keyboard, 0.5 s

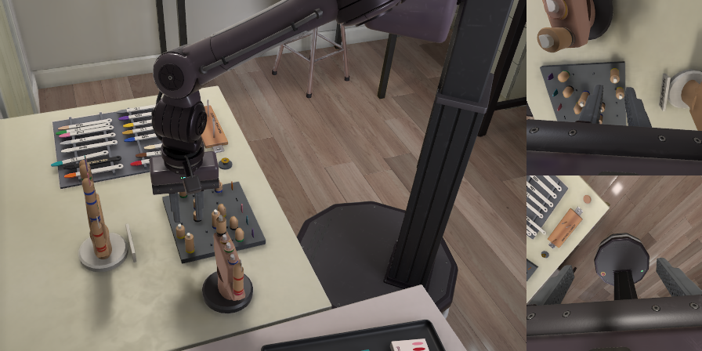R -33 483 1324, 0 100 0, 37 0 93, 110. L -113 733 733, 0 100 0, -98 0 -19, 28. Base. Camera 1626, 2 66 75, 100 -3 0

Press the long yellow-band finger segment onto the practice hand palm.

L> f25 w1
